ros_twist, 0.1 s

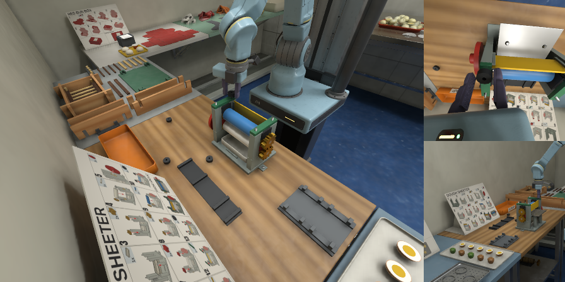R 416 39 196, 0 -1 -100, -29 96 -1, 35. Base. Camera 815 449 539, -41 -58 -70, -78 62 -6

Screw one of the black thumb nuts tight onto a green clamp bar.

twist: {linear: {x: -0.005, y: -0.027, z: -0.003}, angular: {x: 0.07, y: 0.00, z: 1.42}}
gripper: {position: 0.000}
cmd_vel: {linear: {x: 0.000, y: 0.000}, angular: {z: 0.00}}
